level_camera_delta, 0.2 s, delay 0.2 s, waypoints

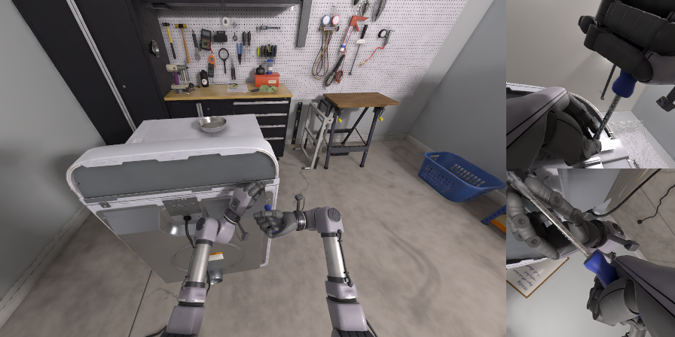R 15 435 303, -62 -75 -22, -77 64 -3, 0, tips 20 64 106, 21 42 75, 5 36 66, -11 32 63, -26 32 55. L 34 483 453, 71 4 70, -3 100 -3, 6, tips 16 -38 124, 22 -62 125, 5 -57 126, -11 -37 59, -27 -36 54. Base. Head 0 40. Camera 1385, 0 65 76, 100 0 0

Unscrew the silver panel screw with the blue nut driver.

R480533506520501425500t506520481i499496502m500505499r500501500l499507503 L501497505501501500494t501496499i500499500m500505497r501501501l500501501 B500500500
